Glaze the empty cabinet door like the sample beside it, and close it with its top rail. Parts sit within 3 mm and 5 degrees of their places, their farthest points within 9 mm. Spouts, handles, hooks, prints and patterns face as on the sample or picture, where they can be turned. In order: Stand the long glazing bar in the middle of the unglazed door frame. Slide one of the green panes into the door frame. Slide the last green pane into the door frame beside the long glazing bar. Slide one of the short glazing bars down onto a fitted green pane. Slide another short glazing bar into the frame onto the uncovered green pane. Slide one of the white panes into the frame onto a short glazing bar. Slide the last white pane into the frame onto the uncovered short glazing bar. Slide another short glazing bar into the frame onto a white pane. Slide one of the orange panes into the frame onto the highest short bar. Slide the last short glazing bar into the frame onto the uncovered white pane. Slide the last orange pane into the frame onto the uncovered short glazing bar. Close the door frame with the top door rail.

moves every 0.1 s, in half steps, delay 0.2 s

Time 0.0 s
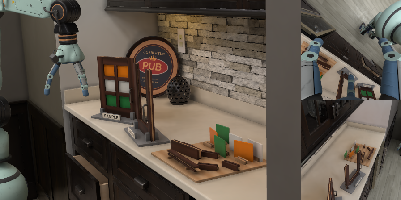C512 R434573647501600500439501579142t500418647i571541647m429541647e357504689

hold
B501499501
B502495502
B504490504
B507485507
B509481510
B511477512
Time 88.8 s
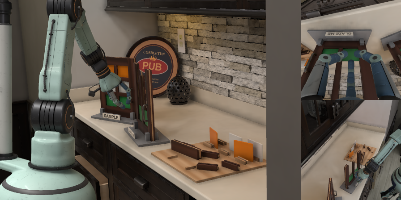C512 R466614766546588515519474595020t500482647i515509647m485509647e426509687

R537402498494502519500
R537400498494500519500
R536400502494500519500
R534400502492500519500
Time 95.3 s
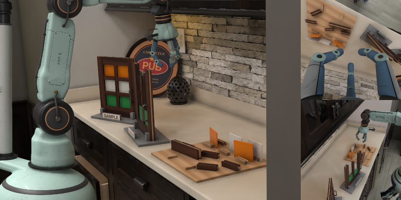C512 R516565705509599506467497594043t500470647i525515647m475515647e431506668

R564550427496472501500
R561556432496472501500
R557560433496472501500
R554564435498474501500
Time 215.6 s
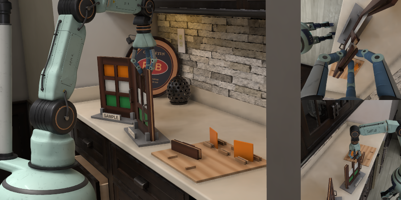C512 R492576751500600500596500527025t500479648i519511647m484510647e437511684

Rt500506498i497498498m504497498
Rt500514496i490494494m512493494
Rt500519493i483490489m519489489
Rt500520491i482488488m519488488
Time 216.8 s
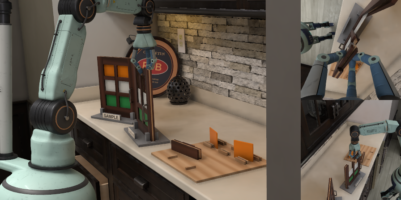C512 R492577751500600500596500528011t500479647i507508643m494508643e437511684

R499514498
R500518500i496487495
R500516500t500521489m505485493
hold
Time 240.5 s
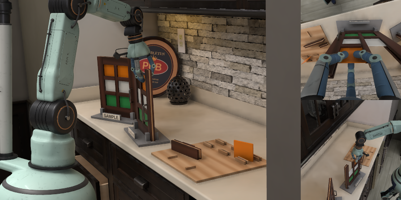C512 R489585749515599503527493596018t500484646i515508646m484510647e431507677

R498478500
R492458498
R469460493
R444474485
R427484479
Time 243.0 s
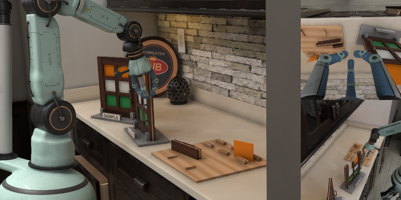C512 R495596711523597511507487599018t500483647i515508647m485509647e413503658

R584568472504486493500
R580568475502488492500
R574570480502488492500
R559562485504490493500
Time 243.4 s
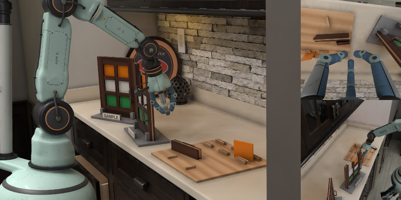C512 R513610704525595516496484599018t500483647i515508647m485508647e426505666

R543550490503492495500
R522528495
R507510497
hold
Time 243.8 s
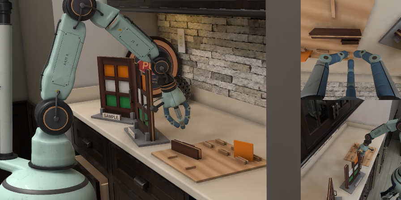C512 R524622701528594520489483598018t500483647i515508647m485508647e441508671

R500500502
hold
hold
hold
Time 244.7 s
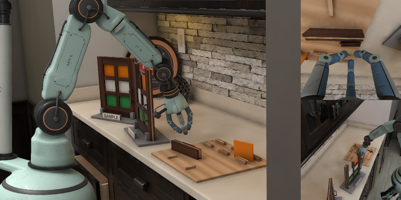C512 R527629702528594520489483598018t500483647i515508647m485508647e448512673

R507524506
R511512498
R518508494
R525506491
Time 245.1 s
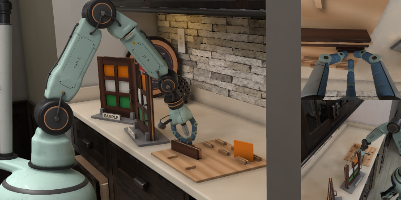C512 R530639705528594520489483598017t500484646i514508646m485508647e456516676

R527504492t500497501i502500501
R527504490i503500501
R527504490t500496502
R527504490
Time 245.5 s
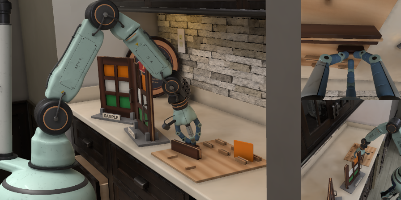C512 R535639703528594520489482598015t500485646i513509646m485508647e459517676

R525504491t500495502i504500501
R520498494
R514486495t500489502i509503501m495503500
R507462497t500481501i515508501m489506500
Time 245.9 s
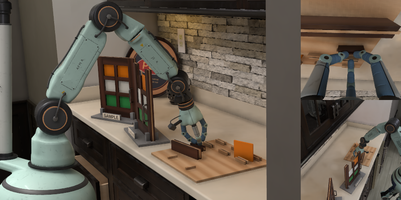C512 R540639701528594520489482598016t500485646i514508646m485508647e462519675

R502440500498496500500t500488500i510506500
R500448502496486501500t500496499i505504500
R500468502493476504500t500502499i500501500
R501484502490470506500
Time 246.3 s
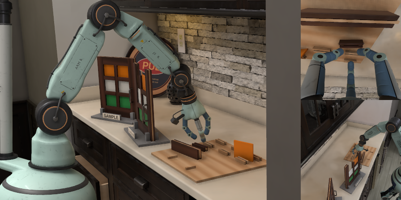C512 R542632701528594520488483598042t500468648i526514647m477513647e459517674

R501490504488466506500
R499494504488464506500
R499494504488466506500
R499494504491466504500
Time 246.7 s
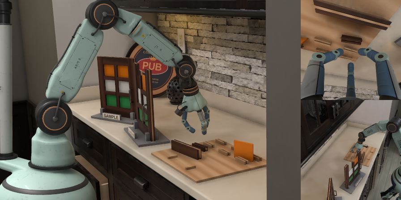C512 R541627701521596518468489594043t500470647i526515647m475514647e459517674

R499494504491464504500
R499494504488466506500
R499494504488466506500
R499494504488466506500
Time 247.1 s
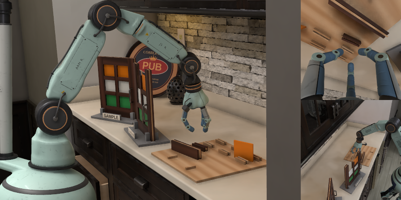C512 R541625702513598515444495583043t500470647i526515647m474515647e461518675

R499494506488466506500
R499494506488464506500
R499494504490466506500
R499494504490466506500
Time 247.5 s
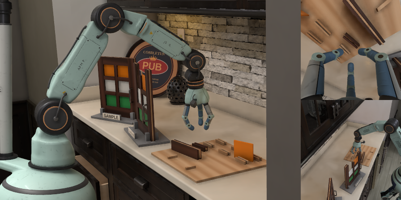C512 R540624703506599508425499566043t500470647i526514647m474515647e463520677

R499494504491468504500
R500496502493480503500
hold
R500500500
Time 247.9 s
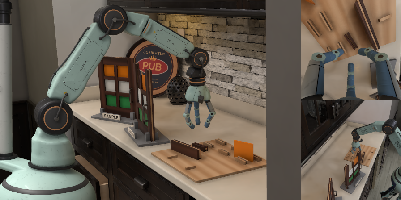C512 R540623703501600501411500545043t500470647i526514647m474515647e465522679

hold
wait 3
R498538501
R495574503
R497582503
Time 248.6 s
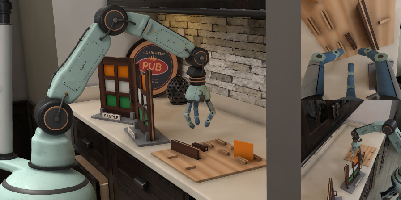C512 R540622704500600500409500542043t500470647i526514647m474515647e466522679

R497570503
R496556501
R498540500
R500520500
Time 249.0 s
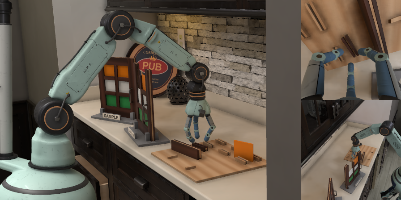C512 R539638704500600500409500542043t500470647i526514647m474515647e471527682

hold
hold
Rt500506500i494497500m506497500
Rt500512500i488494500m511494500
Rt500512500i488494500m511494500
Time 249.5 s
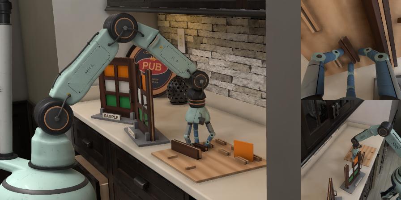C512 R539644704500600500409500542043t500470647i526514647m474514647e473529682

Rt500502500i496498499m503498499
R500502500t500505497i490494494m509496495
Rt500511494i482490489m516493491
Rt500515492i478487486m520491488
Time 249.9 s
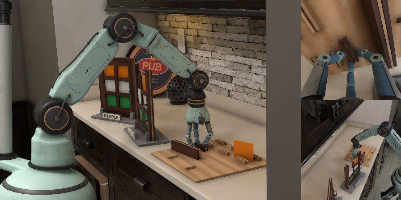C512 R539643704500600500409500542025t500480647i519511648m482509647e473529682

Rm516495491
Rt500509496i478485486m512503496
Rt500506498i481483487m508509500
Rm509510500
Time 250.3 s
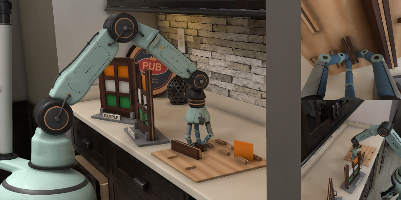C512 R539644704500600500409500542012t500487642i517512646m491498640e473529682

R500498500t500506497i482481487m510511499
R500486500
R500472500i481481485m510512498
R500464500
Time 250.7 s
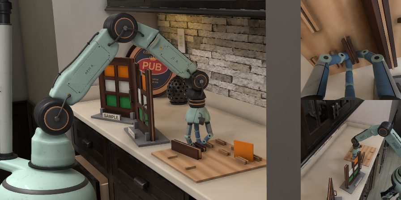C512 R539644704500600500409500542013t500488643i518512647m491499641e473529682

R500468500i478481485m509512499
R502480500t500506496i475488487m510497494
hold
hold
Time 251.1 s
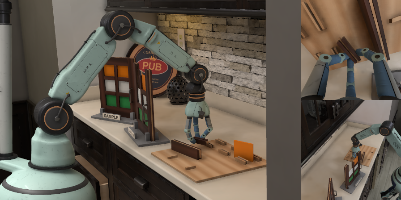C512 R539637704500600500409500542014t500488643i522509647m492504642e470527681

hold
Ri479485487m510501495
hold
Rt500506497i481484487m511503496
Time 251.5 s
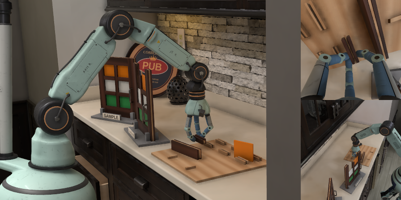C512 R539636704500600500409500542012t500488642i518512647m491498640e470526681

hold
hold
R493460503i481483487m510504496
R488420506500502502500
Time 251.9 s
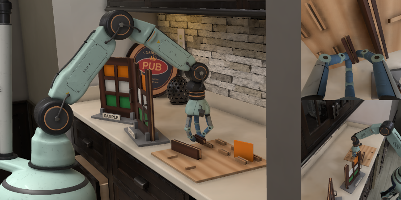C512 R539636704500600500409500542012t500488642i518512647m492498640e470526681

R479400511498504501500
R472404516497504503500
R466404523499504504500
R463408526499504504500i481483487m510505497
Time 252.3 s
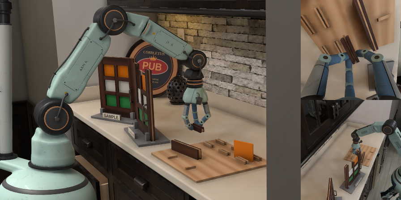C512 R537622706500600500410500544012t500488642i519511647m492498640e464521680

R459408534
R458412538499502504500
R457416543499504504500
R458420550499504504500
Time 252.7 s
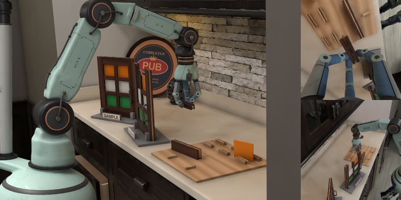C512 R529602711498600499411499546012t500488642i520510647m492499640e453515678

R456422556499504504500
R455428561i479483486m510505496
R456434566500504502500
R457440570497504503500
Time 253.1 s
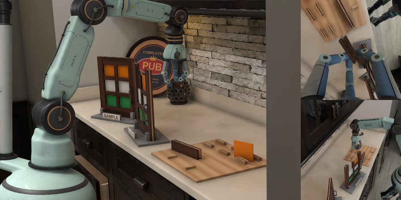C512 R519584722496600498413497549012t500488642i520510647m492499640e447513679

R455448578
R454458584499502504500i476489487m509500496
R451468587501504504500
R450478589501504502500
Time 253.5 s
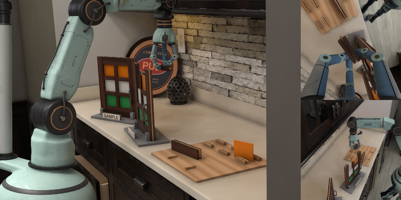C512 R509570737495600497414497551012t500488642i521509647m493499640e446513684

R450488591500504502500
R449500589499504504500i480485487m510502495
R452508581
R455514572500502502500i481484487m511502495
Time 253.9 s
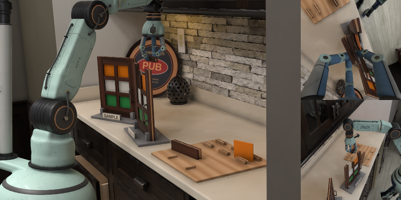C512 R498565756493600496415496553012t500488642i518512647m492498640e447518694

R462516557500502502500
R470514542501502502500
R484508523i481483487m511503495
hold
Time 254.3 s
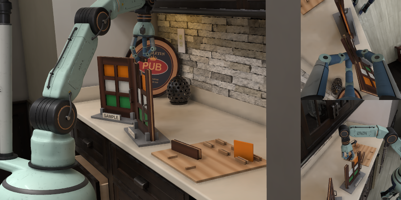C512 R488567772491600495416495555012t500488642i519511647m492498640e447524704

hold
hold
hold
hold
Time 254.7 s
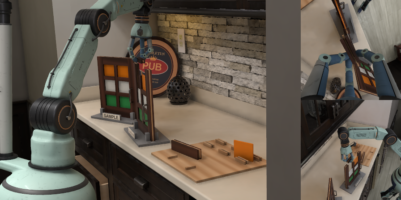C512 R486568775491599496417494555012t500488642i519510647m492498640e447525706

hold
hold
Ri481483487m511504496
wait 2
R499502498511504505500
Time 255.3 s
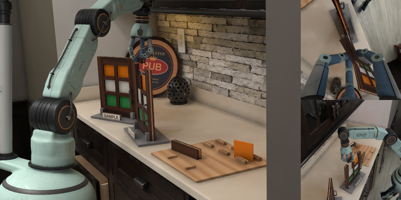C512 R486568775491599496417494555012t500488642i520510647m492498640e447525706

R499504498523506507500
R497502493529508509500
R497502493529508509500
R499502496529508509500
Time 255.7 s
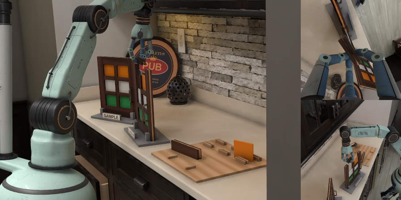C512 R486569775487599508419485556012t500488642i521509647m493499640e446522701

R500502498528508511500
R499502496528506511500
R499502496527506508500
R499502498518504504500
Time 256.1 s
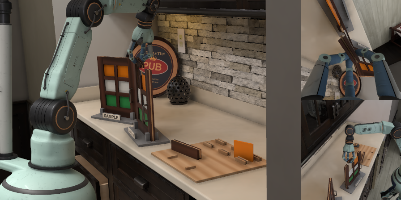C512 R485569775481594529424467556012t500488642i521509647m493499640e443515691

R500502500506502501500
hold
hold
hold
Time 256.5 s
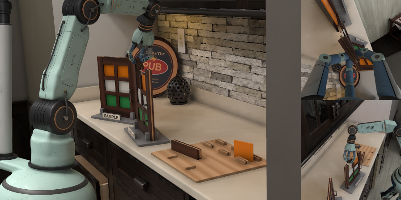C512 R485570775479590539426459554012t500488642i521509647m493499640e440512685

hold
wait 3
R499506496499508506500
R500512492498514508500i480483487m510505496
R502510490499512506500
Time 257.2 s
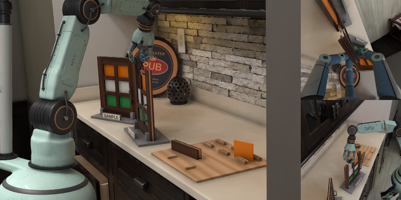C512 R485570775479590539426459554012t500488642i521509647m493499640e440512686

R502504490
R501498494i475489487m508500496
R500494498
R500490502492498498500
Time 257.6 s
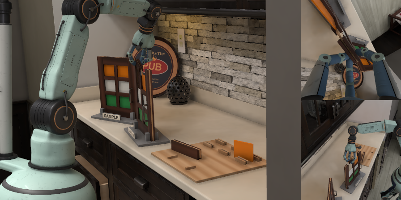C512 R485571773478589540432457559012t500488642i522509647m493500640e440512684

R499488506486498497500
R500494510477500495500i480485487m510502495
R500498510467500490500
R498502510463500489500
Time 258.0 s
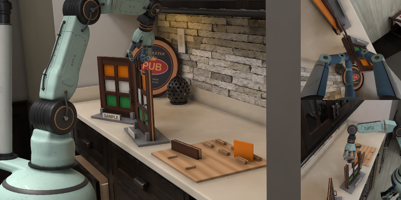C512 R485570773479591535431461561012t500488642i518512647m492498640e441513686

R498502508463500491500i481484488
R498502508463500491500
R498502508465500492500i481483487m511503496
R499502506479500495500
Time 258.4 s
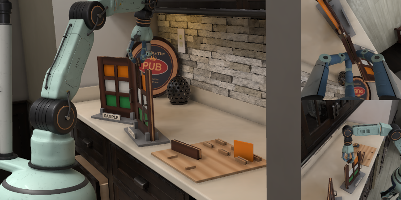C512 R485570774486598511430482569012t500488642i518512647m492498640e445519697

R500502502492500498500
hold
hold
R500500500
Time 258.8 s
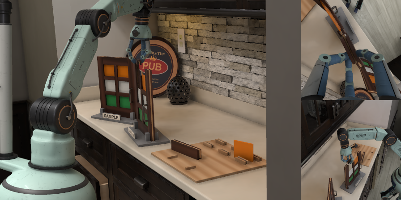C512 R485570775489599494429497571012t500488642i519511647m492498640e447526706

hold
Ri481483487m511504496
hold
hold
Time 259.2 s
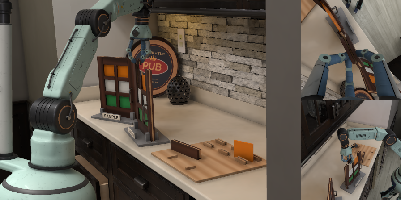C512 R485570775489599494429497571012t500488642i519511647m492498640e447525706

R500502502500494500500
R500504502500486500500
R500504502501484502500
R500504502501486502500
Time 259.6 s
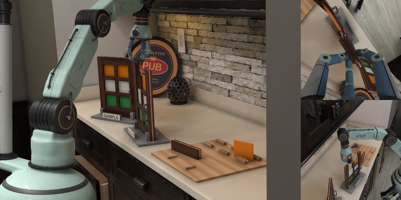C512 R485570775490599494428497569012t500488642i520510647m492498640e447526706

R500504500500492500500
R500502500500496500500
hold
hold
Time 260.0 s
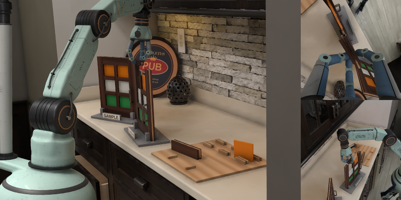C512 R485571775489599493422496562012t500488642i520510647m492498640e447526707

Ri480483487m510505496
hold
hold
R500500500500504498500
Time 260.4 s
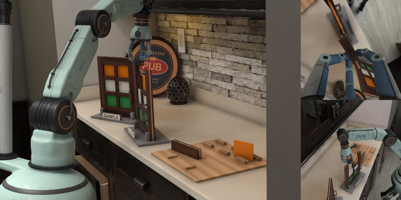C512 R485571775489599494421495562012t500488642i521509647m493499640e447526707

R500500500500508498500i475489487m508500496
R500500500502508499500
R500502500502506499500
R500504500i479486487m510502496
